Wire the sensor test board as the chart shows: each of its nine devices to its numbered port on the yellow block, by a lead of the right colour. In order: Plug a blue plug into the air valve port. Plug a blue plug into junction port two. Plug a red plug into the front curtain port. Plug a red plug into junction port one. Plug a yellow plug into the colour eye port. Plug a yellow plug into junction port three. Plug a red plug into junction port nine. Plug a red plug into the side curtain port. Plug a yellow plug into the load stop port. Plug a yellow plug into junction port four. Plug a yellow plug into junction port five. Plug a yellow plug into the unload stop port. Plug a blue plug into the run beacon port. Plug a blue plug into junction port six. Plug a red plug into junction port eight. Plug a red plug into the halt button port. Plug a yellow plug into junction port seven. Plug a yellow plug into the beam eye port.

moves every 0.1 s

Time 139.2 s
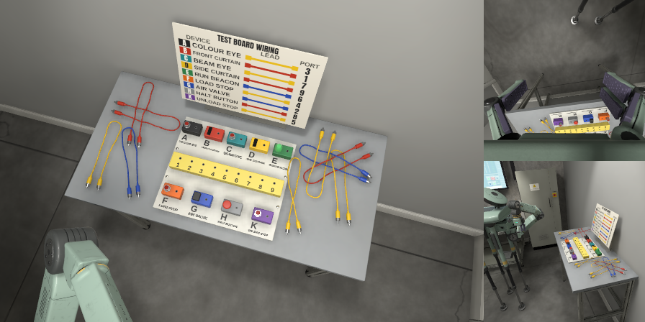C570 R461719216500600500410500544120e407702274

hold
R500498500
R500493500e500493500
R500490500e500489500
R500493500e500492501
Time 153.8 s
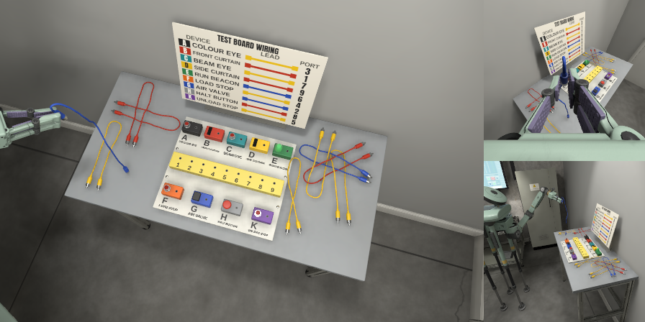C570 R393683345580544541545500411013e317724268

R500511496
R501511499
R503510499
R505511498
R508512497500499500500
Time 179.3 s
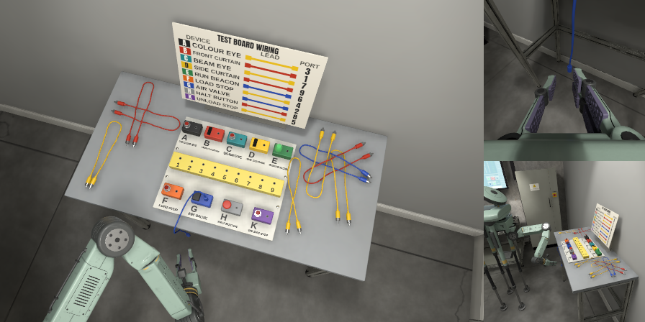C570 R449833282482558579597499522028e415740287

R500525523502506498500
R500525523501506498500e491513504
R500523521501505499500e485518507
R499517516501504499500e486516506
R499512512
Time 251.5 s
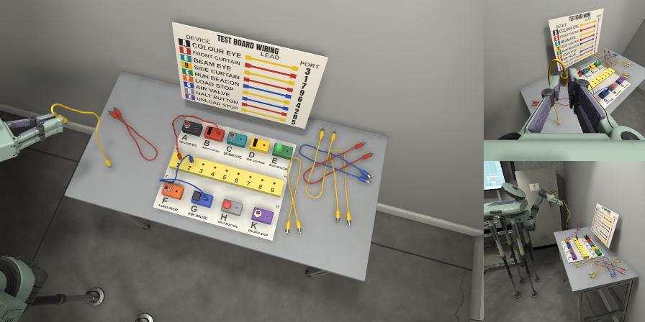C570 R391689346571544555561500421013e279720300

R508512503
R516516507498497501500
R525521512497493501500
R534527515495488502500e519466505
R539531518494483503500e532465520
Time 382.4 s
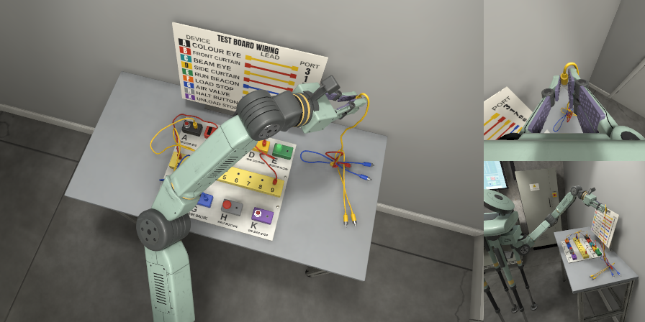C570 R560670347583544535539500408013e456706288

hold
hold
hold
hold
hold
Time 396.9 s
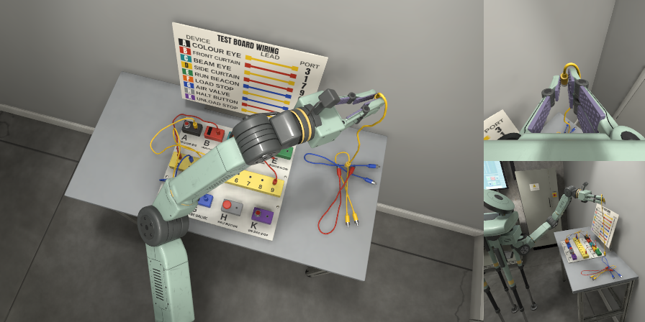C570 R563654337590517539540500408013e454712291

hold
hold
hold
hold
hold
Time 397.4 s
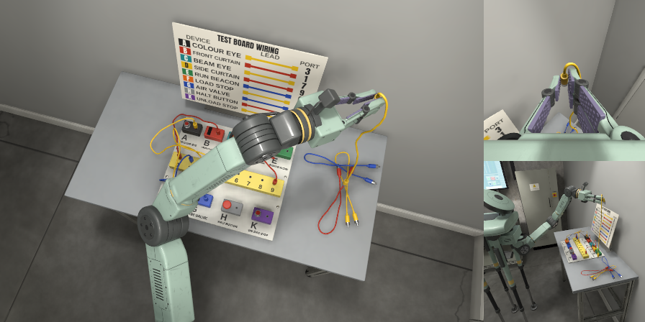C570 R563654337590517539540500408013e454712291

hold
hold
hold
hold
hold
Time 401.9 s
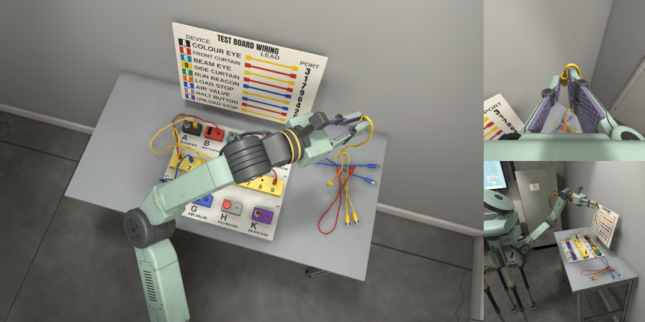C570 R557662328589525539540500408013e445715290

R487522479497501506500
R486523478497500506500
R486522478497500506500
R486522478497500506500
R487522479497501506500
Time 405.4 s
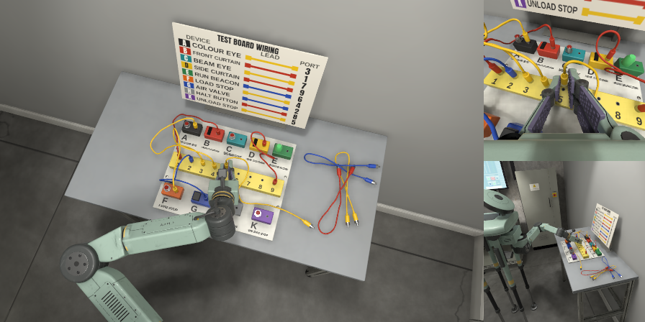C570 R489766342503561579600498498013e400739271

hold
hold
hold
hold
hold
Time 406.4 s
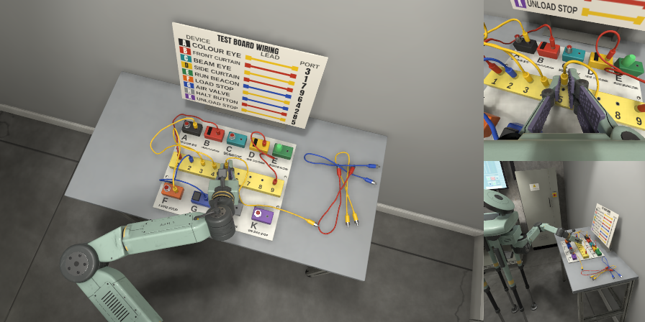C570 R489766342503561579600498498013e400739271

R500504498501500501500
R499507497502500501500
R499508498
R499507499
R500507500
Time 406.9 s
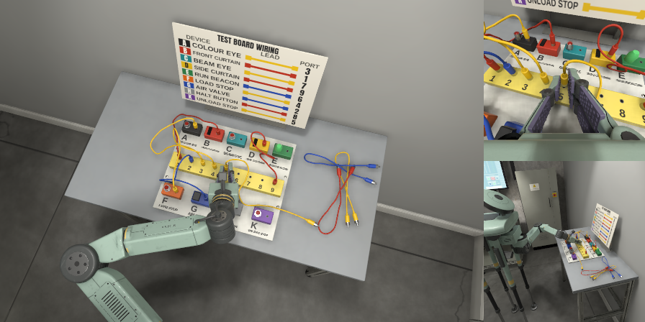C570 R488769341502559580600499498013e399741271

R500506500
R500505500
hold
hold
R500506500501500501500
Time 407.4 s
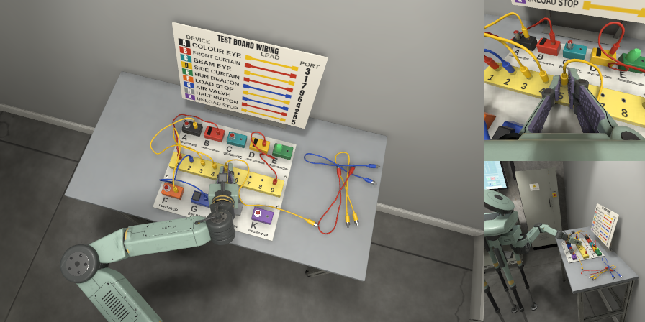C570 R488770341502558581600499498013e399741271

R500509499502500502500
R500511500
R500513500
R500513500
R500508500
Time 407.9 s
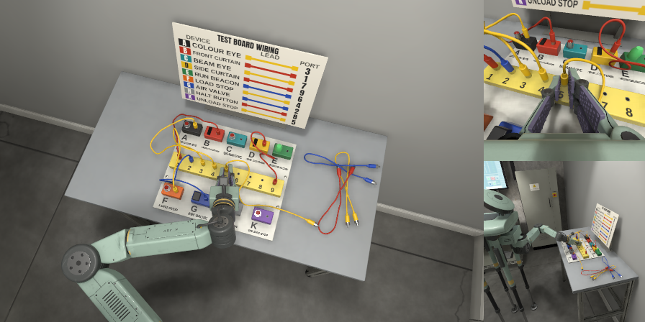C570 R488772341501555584600501498013e399743271

R500505500
R500502501
R500500501
R500499500
R500498500
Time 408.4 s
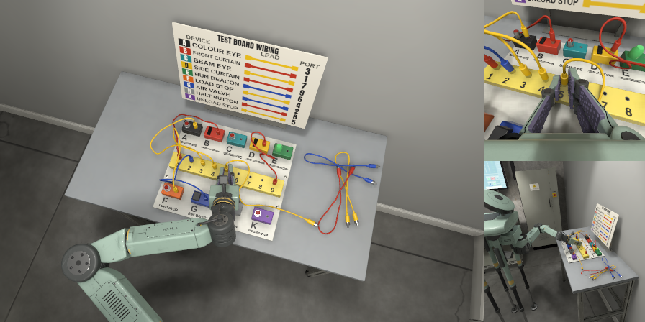C570 R488772341501557582600501498013e399742271

hold
hold
R500498500501500500510
R500498500501500500506
hold
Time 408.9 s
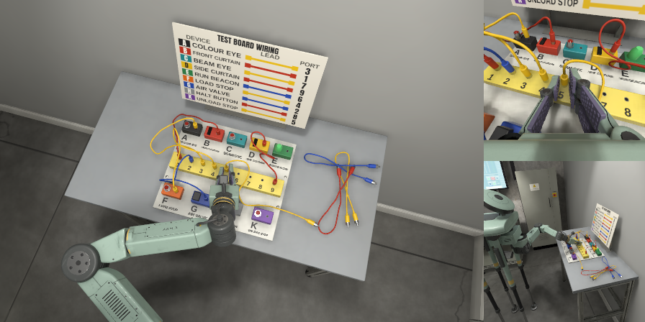C570 R488771341501557582600501498019e400742271

R500501500
R500498496
R500492488e498493497
R500482481e497486495
R500471476
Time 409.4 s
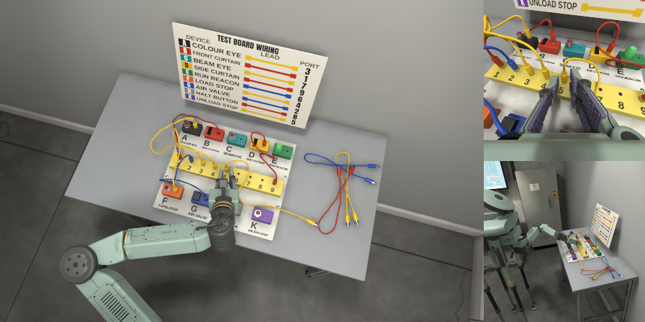C570 R488767336501557582600501498019e399739270

R500465478
R500463484
R500468491
R500475495
R500485498
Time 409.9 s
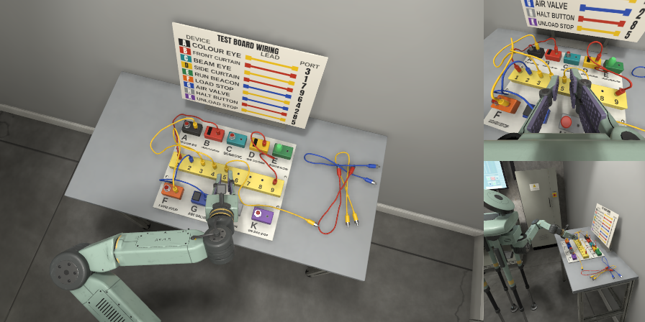C570 R488750328501557582600501498019e399730268

R500493499
hold
hold
hold
B500499500
B500495500
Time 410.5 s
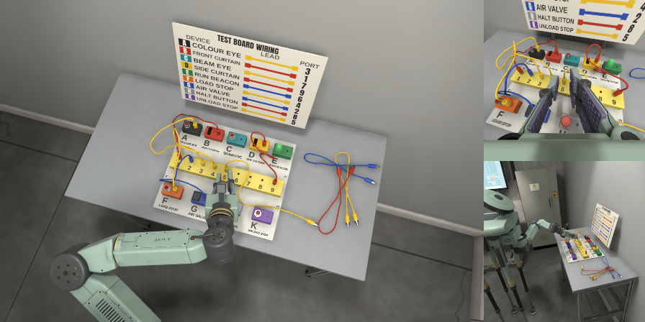C570 R488748328501557582600501498019e399729268

B500489500
R501500500 B500482500
B501476500
B501472500
B501468500
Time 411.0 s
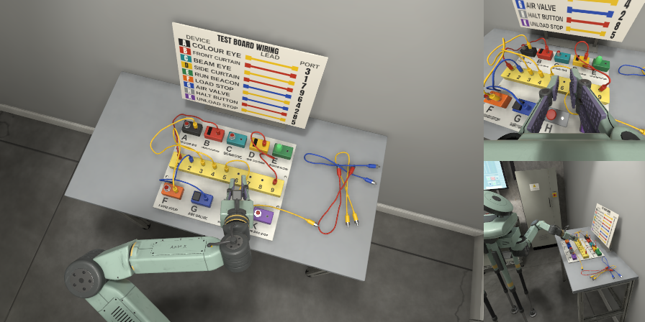C570 R500748323501557582600501498019e409729264

B501465499
B501462499
B501461500
B501459500
B501460500
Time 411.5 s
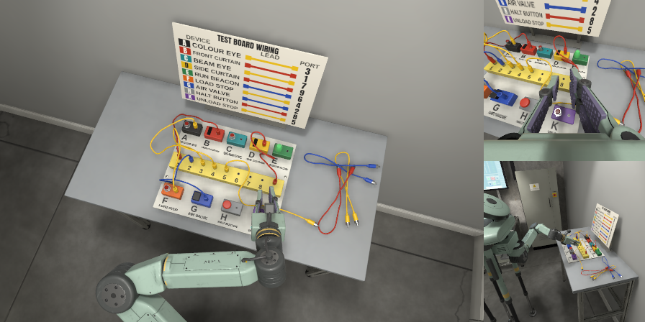C570 R520748314501557582600501498019e428729255

B501460500
B501463500
B501466500
B501469500
B501474499
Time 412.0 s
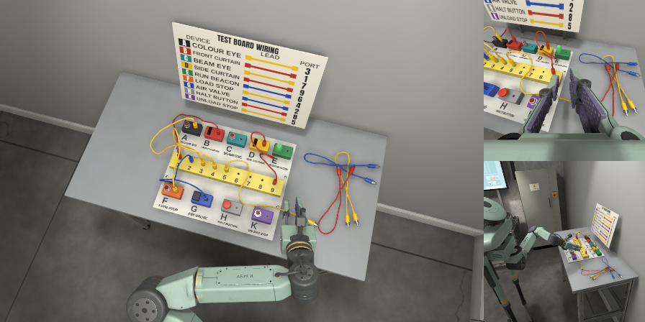C570 R536748307501557582600501498019e447729247

B501478499
B501483500
B500489500
B500495500
hold
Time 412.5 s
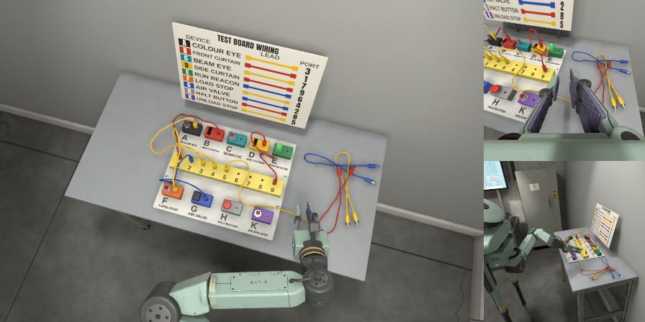C570 R544748304501557582600501498019e454729244

hold
hold
hold
R505506499493499489505
R510513499486497478500
R510517499481495472500
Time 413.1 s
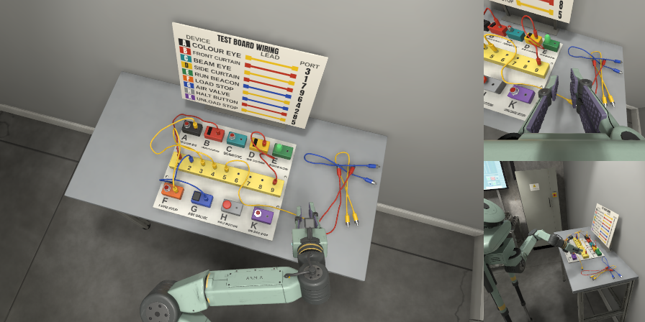C570 R546751304510564576599484500024e454736245

R507517498478494470500
R505516498475493470500
R503516498473492472500
R504516498471491475500
R504515498470490478500
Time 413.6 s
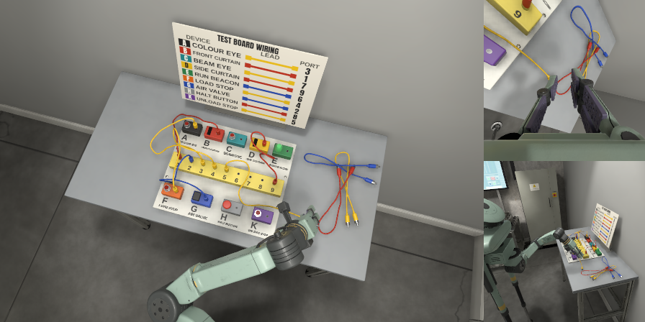C570 R549760302541581543576444533024e453758246

R503515498468490480500
R502516498466490482500
R503518498465490485500
R503520498467491489500
R503521499477494493500
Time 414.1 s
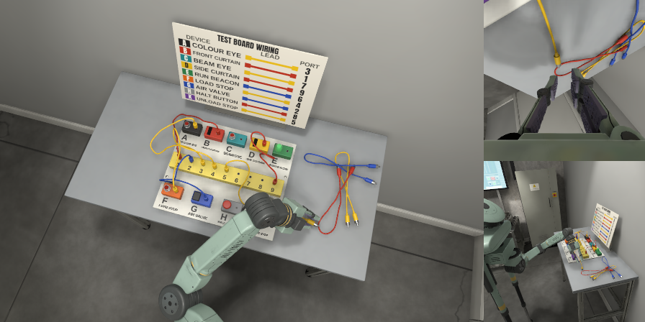C570 R550769301562579500549461578024e458770248

R502519499488497497500
R501511499495499499500
hold
hold
hold
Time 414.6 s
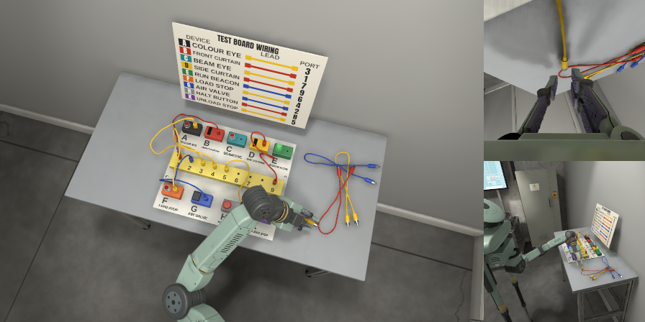C570 R551774301564576493545469584024e459773247

R501506502501500501500
R503513504502501502500
R503516505
R502514505501500501500
R502512504
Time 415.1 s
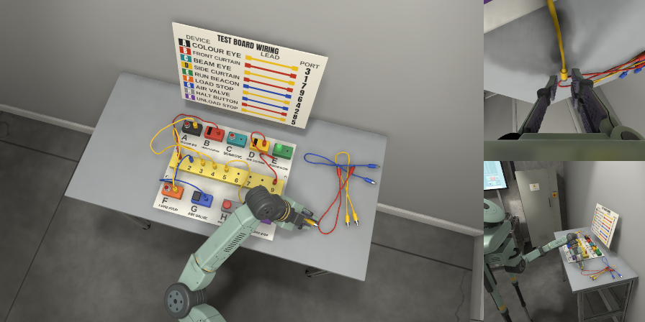C570 R552781303563578494547469583024e460775247

R502510503
R501506502
hold
hold
R500502501500500501496
hold
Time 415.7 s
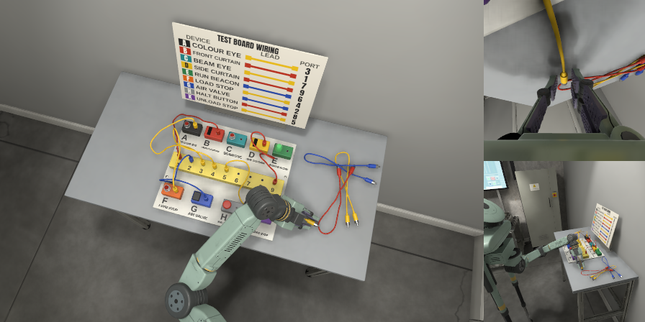C570 R552783303562578494547469583023e461776248

R501502500500500500485
hold
hold
hold
hold
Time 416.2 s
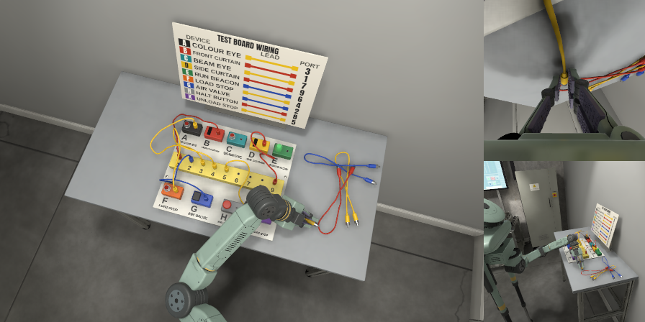C570 R553783303562578493547469583013e461776248

R499500500501500500495
hold
hold
hold
R499491498
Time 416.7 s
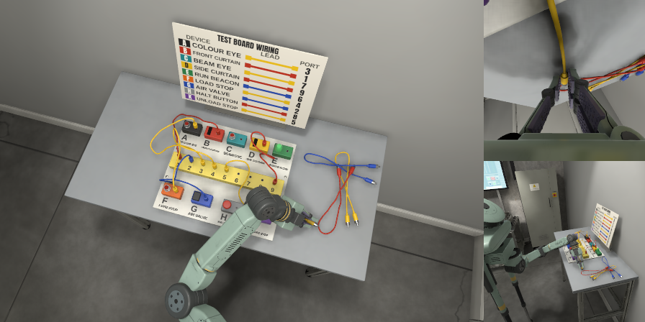C570 R552783303563578494547468582013e460776247

R496481496502500502500
R491473496512500509500
R488470497522501517500e489464501
R486471499526502523500
R486476501527502526500
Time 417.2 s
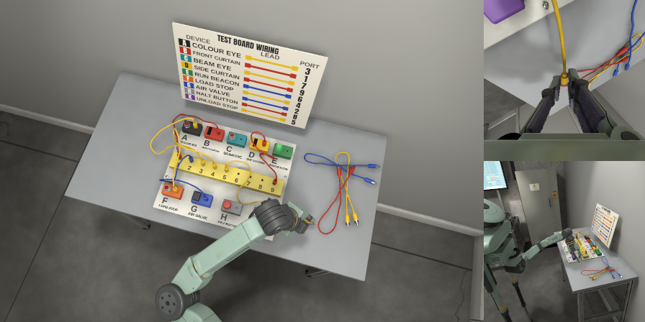C570 R547769302543589517557458571013e456760248

R485480502525503527500
R482481502524503529500
R479484502522502531500
R477487502520502532500
R474491502518501534500
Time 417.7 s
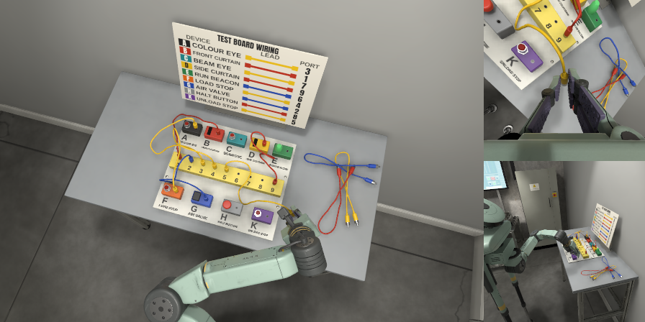C570 R537760303495582557582471550013e456734247

R472495501516500533500
R469502501513499529500e506458489
R470510500508499522500e504465487
R481516500504499512500e502485494
R493517500
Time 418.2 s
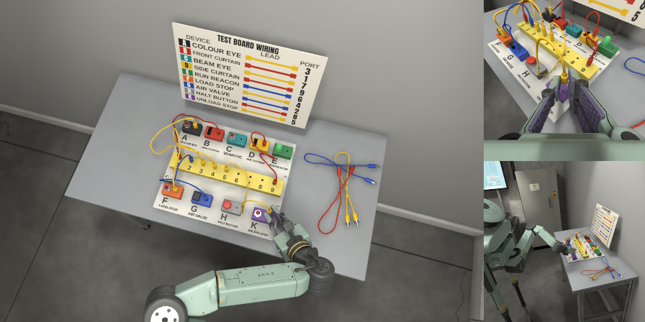C570 R522763304461558572588500547013e458716242

R499511500
hold
hold
hold
R501505499
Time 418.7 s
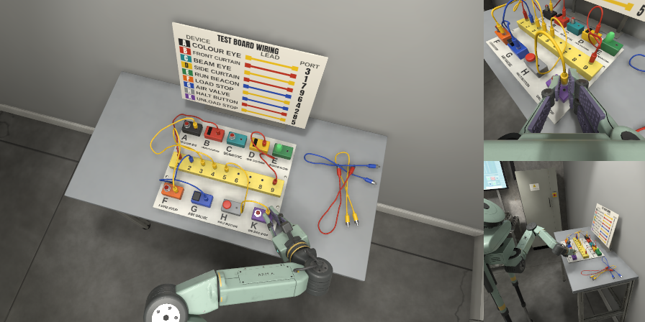C570 R522766304461558572588500548013e458717243

R502510497501500500500
R502510498
R500507500
R499507500
R500507500
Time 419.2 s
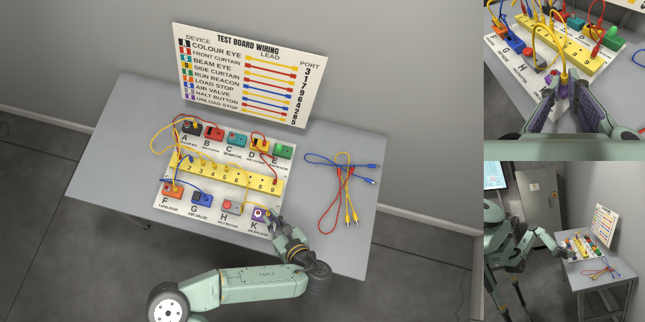C570 R522770303461557572588500548013e459719244

hold
hold
hold
R500506500
R500510500500500500500
R500512500
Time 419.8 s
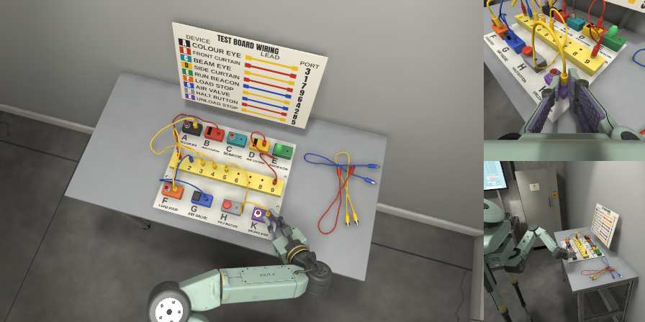C570 R522771303460556573588499548013e459719245

R500514501499500499500
hold
hold
R500506501
R500503501
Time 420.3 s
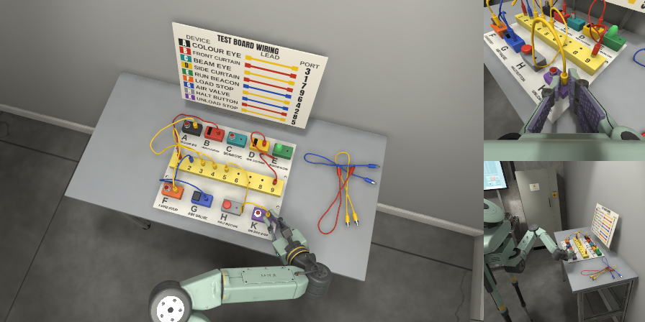C570 R522772303460555574588499548013e459720245

R500501501
R500499501
hold
hold
R500499501500500500510
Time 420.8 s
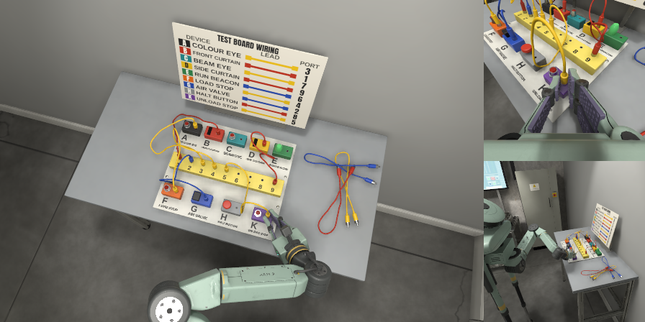C570 R522772303461557572588499548013e459720245

R500499501500500500506
hold
hold
R502497495
R506491488
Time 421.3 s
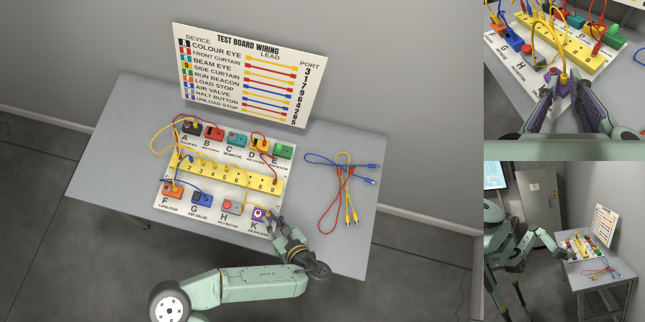C570 R523772303461557572588499548019e459719245

R512483484499501496500
R517474484496502488500
R519469490492502478505
R520467501489503470500
R524471511486502464500
